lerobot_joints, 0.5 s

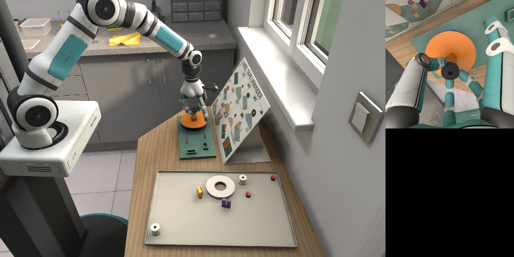R joints -41 41 92 0 46 -160, 511 388 105, 3 2 -100, -93 -36 -3, 28, tips 0 -21 146, 89 -29 146, 13 18 146, -13 17 146, -100 -33 140. Torso joints 651. Base. Camera 590 -693 820, -6 79 -60, 100 6 -2
{"j1.pos": -40.7, "j2.pos": 40.5, "j3.pos": 91.7, "j4.pos": -0.3, "j5.pos": 45.8, "j6.pos": -160.1, "grip.pos": 18, "thumb_x.pos": 0.0, "thumb_y.pos": -21.4, "thumb_z.pos": 146.4, "index_x.pos": 88.7, "index_y.pos": -29.2, "index_z.pos": 145.5, "middle_x.pos": 13.4, "middle_y.pos": 18.3, "middle_z.pos": 145.5, "ring_x.pos": -12.7, "ring_y.pos": 17.3, "ring_z.pos": 146.1, "little_x.pos": -99.8, "little_y.pos": -32.5, "little_z.pos": 140.1, "t1.pos": 650.6, "forward.pos": 0.0, "left.pos": 0.0, "turn_left.pos": 0.0}

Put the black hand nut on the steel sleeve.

{"j1.pos": -40.6, "j2.pos": 40.8, "j3.pos": 91.8, "j4.pos": -0.2, "j5.pos": 45.5, "j6.pos": -155.0, "grip.pos": 8, "thumb_x.pos": 0.0, "thumb_y.pos": -7.0, "thumb_z.pos": 139.2, "index_x.pos": 88.6, "index_y.pos": -29.2, "index_z.pos": 145.6, "middle_x.pos": 6.1, "middle_y.pos": 7.4, "middle_z.pos": 139.4, "ring_x.pos": -5.5, "ring_y.pos": 6.9, "ring_z.pos": 140.1, "little_x.pos": -99.7, "little_y.pos": -32.6, "little_z.pos": 140.2, "t1.pos": 650.5, "forward.pos": -0.1, "left.pos": 0.2, "turn_left.pos": 0.0}
